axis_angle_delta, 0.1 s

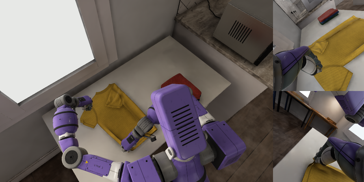R 265 198 44, -4 14 -99, -24 96 14, 0, tips 14 42 125, 22 48 125, 9 53 127, -12 47 122. L 584 346 93, -3 8 -100, -37 93 8, 0, tips 14 -42 124, 22 -51 126, 4 -50 125, -12 -51 122. Base. Camera 46 231 1114, 46 -18 -87, -38 -93 -1

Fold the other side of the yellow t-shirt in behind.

right position: 0.2 -0.5 0.3; rotation: 0.89 0.46 0.00 2.1; thumb: 0.5 3.4 -1.7; index: -0.3 -1.9 -1.0; middle: -0.3 -1.4 -0.7; ring: 0.0 0.0 0.0
left position: 0.4 -1.1 1.1; rotation: 0.88 0.24 -0.41 1.2; gripper: 0.0; thumb: 0.1 -0.3 -0.1; index: 0.0 0.1 -0.1; middle: 0.0 0.1 0.0; ring: 0.0 0.0 0.0
base: 0.0 0.0 0.0
